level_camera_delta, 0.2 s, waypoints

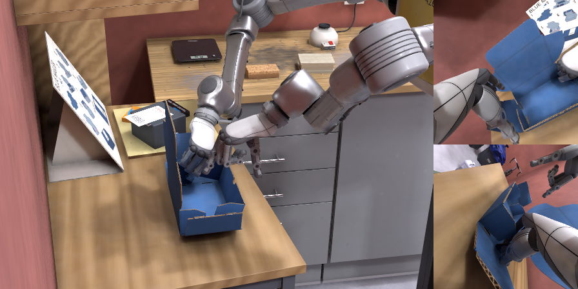R -85 887 1477, -53 83 -17, 17 -9 -98, 0, tips 18 43 122, 20 56 124, 7 49 67, -11 46 60. L 26 759 1295, -19 98 -4, 96 19 22, 71, tips 9 10 133, 16 -107 136, 7 -47 80, -11 -43 71. Base. Camera 911, 0 47 88, 100 1 0

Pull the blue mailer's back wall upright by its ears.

R500503500500499499500t502520491i504481487m500500502r500499501 L499500500499499500499t500500500i500495498m500500500r500500499 B500501500
